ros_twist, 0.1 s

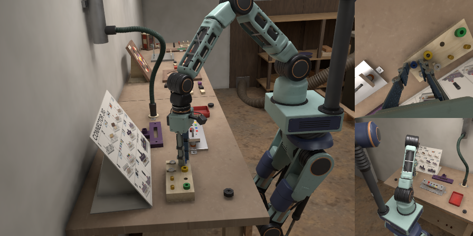R 490 234 919, 0 0 -100, 36 93 0, 33. Base. Camera 515 1208 1503, -1 -92 -40, -100 3 -5

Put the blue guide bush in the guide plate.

twist: {linear: {x: 0.000, y: 0.000, z: 0.000}, angular: {x: -0.01, y: 0.02, z: -0.09}}
gripper: {position: 0.012}
cmd_vel: {linear: {x: 0.000, y: 0.000}, angular: {z: 0.00}}
